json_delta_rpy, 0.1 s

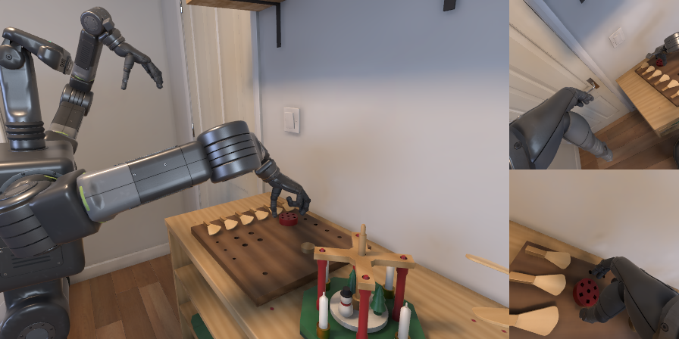R 629 -102 57, 0 0 -100, 94 -34 0, 71, tips 15 4 124, 23 90 125, 7 89 125, -10 40 66, -21 39 60. L 330 306 452, 0 0 -100, -100 0 0, 96, tips 15 12 123, 21 -106 124, 4 -106 125, -13 -107 122, -28 -104 102. Base. Camera 113 -785 437, 49 83 -27, 86 -52 -4

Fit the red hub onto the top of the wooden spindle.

{"right": {"position": {"x": 0.0, "y": 0.2, "z": -5.4}, "grip": 0.65, "thumb": {"thumb_x": 0.1, "thumb_y": 1.2, "thumb_z": 0.0}, "index": {"index_x": 0.0, "index_y": -1.1, "index_z": 0.0}, "middle": {"middle_x": 0.0, "middle_y": -1.3, "middle_z": 0.0}}}
